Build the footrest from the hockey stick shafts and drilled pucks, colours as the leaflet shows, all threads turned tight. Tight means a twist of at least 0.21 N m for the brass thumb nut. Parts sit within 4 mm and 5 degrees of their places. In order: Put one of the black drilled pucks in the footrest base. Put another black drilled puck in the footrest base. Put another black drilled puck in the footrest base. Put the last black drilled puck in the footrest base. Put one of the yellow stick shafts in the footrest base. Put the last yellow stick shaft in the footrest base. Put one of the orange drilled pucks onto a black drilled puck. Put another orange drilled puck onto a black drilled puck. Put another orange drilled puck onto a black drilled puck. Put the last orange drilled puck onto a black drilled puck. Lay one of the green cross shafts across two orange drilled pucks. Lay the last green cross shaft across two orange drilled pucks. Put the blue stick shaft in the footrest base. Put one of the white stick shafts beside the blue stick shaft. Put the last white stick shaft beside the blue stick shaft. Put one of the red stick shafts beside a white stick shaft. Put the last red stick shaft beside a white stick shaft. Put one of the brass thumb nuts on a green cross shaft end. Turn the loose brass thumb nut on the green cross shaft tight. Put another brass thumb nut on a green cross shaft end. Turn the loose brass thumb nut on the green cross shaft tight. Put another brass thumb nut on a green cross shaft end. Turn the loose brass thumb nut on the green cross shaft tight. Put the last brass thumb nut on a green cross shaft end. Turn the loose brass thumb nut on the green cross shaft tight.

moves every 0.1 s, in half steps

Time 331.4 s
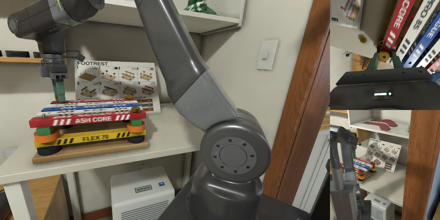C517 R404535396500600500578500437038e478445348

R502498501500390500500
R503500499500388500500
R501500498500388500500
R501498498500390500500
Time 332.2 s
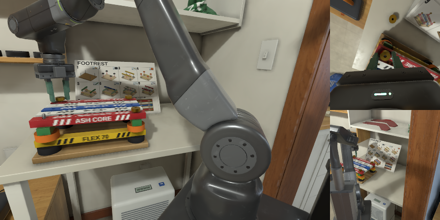C517 R404535396500600500553500585038e477445348

R503498499500388500500
R503498499500390500500
R503498499500390500500
R502498501502390501500
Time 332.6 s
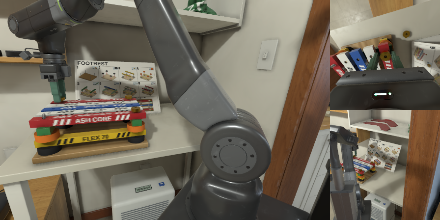C517 R404535396500600500471500596038e477445348

R503498499502390501500
R503498499500390500500
R503500499500390500500
R502500501500388500500
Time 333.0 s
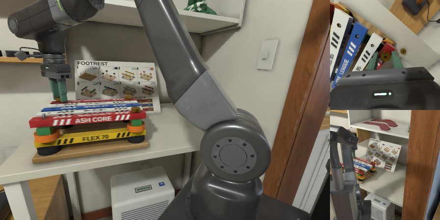C517 R404535396500600500410500543038e477445348

R501498498500388500500
R501498498500390500500
R503498499500390500500
R502498501500400500500
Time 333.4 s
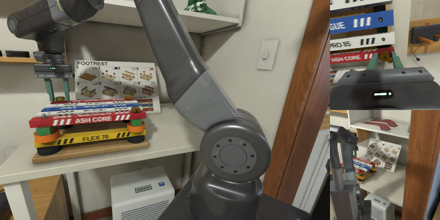C517 R404535396500600500408500460038e477445348

R502498501500440500500
hold
hold
R503498499500500500462
hold
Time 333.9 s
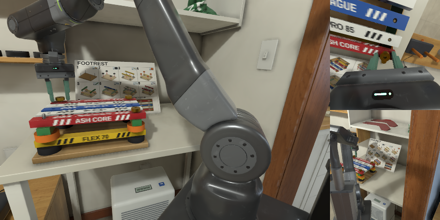C517 R404535396500600500422500437038e477445348

hold
hold
hold
hold
hold
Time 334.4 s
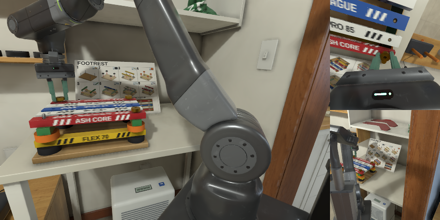C517 R404535396500600500422500437027e477445348

R503498499499530502500
R503500499499576502500
R503500499500602500500
R503500499500610500500
